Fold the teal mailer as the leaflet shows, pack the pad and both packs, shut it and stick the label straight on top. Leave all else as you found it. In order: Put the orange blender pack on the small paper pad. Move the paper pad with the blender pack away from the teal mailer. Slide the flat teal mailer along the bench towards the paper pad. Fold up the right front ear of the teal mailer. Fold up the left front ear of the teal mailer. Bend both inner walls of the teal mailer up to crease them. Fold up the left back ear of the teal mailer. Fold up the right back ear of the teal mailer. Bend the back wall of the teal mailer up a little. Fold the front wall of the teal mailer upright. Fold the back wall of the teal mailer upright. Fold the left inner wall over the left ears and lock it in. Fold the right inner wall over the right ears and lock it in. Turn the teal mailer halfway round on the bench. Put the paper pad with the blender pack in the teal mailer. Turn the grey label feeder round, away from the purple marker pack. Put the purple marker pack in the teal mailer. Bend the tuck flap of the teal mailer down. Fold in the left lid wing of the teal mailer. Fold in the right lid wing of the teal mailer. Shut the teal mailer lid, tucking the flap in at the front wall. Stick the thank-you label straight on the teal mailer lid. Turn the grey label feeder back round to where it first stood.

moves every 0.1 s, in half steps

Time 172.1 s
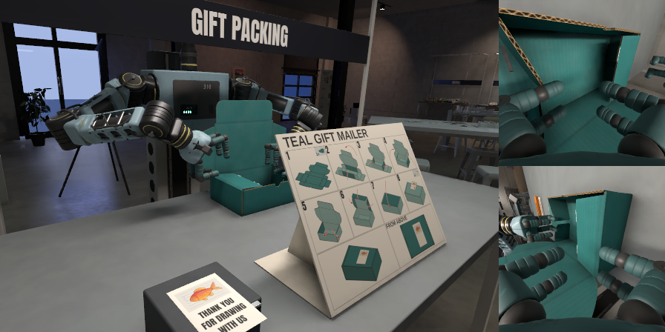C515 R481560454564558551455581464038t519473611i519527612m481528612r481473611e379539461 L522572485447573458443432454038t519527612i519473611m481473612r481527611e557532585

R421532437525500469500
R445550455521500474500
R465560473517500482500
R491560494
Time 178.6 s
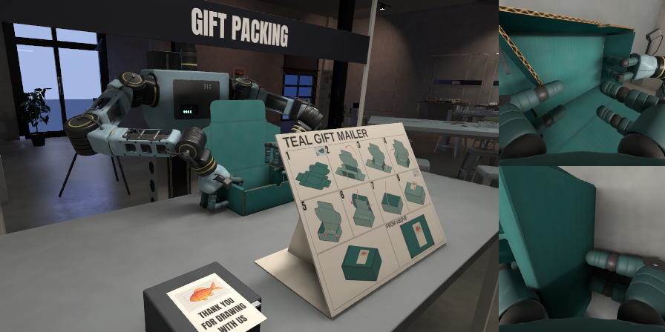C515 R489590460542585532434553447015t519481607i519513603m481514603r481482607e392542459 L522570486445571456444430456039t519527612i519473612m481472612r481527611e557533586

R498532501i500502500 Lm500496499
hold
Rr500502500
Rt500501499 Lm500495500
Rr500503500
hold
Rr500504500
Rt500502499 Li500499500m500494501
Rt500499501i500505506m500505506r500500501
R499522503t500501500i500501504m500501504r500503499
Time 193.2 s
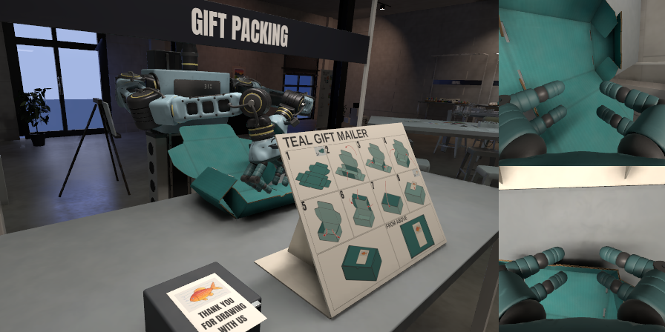C515 R518569434524597493424514437038t519473612i519528612m481527612r481473612e433524462 L513557497453569445435431468038t519527612i519473611m481473612r481527611e559526601

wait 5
R497498499
hold
hold
R497498502
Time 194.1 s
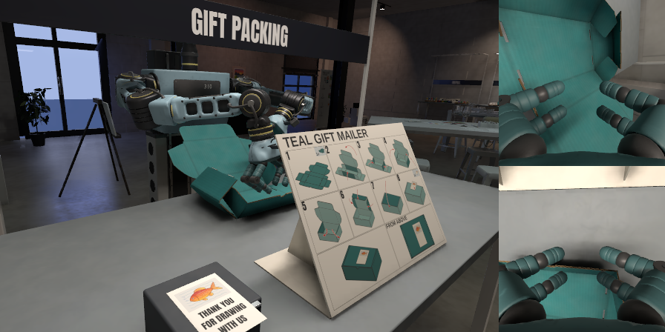C515 R518569433524597492424514437038t519473612i519528612m481527612r481473612e433524462 L513557497453569445435431468038t519527612i519473611m481473612r481527611e559526601

hold
Rt500498502i500502502m500502502r500498502 L497500499
R498500511501500504500t500488511i500512511m500513511r500487511 L493500490506500501500
R497500524501500509500i500512511m500513511r500487511 L490502475513498501500
R496504544503502515500t500491508 L485508452524498503500
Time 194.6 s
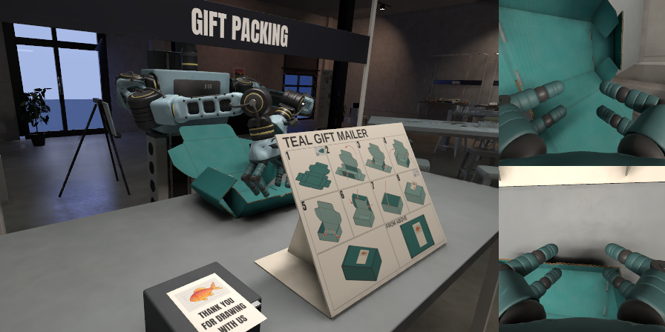C515 R518569435522597493423513437056t519463621i519536620m481536620r481464620e433524463 L512557496453570447435431466038t519527612i519473611m481473612r481527611e559526598

R495510557505502518500 L479518430534498504500
R497520553505502518500 L477538426534498501500
R500530539505500514500m500500501r500500501 L481562436531498496500
R501536523 L488582457522498493500
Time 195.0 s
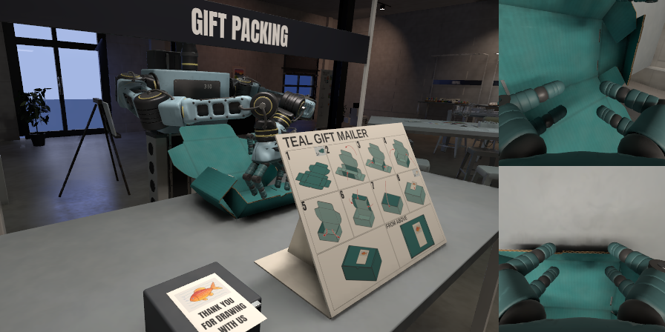C515 R518572443512599495422506438063t519460623i519540623m481540623r481460623e437524465 L509563484452579461437438453038t519527612i519473611m481473612r481527611e557528579

R502538513501500504500 L493592476513498491500
R502534506 L498590489
R499526503 L498582497502498496500
R498516501 L500570500
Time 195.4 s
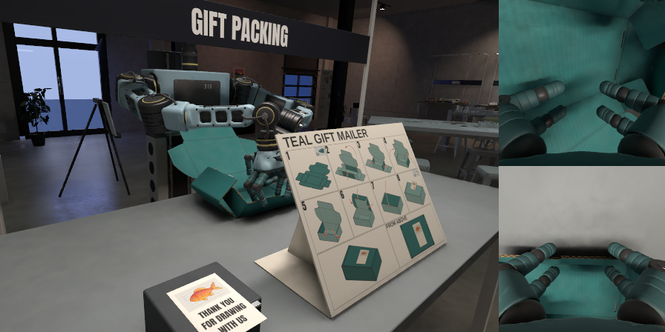C515 R518579444510599495422505438064t519460623i519540623m481540624r481460624e438527466 L509579481455583466435444449038t519527612i519473611m481473612r481527611e554533574

R498506501 L498562501e493520497
L498550501
L498538501
R494496506 L498520501
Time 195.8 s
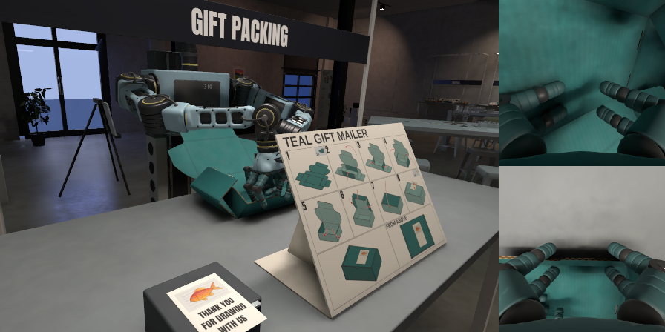C515 R518580444510599495422505438064t519460623i519540623m481540624r481460624e438527467 L509588481455583466435444449038t519527612i519473611m481473611r481527611e553536573

R492496513
R490494517e490496492 L498508501i500498502
R488492518498500501500 Li500497502
R489490519498500504500t500499500 Li500496503m500496503
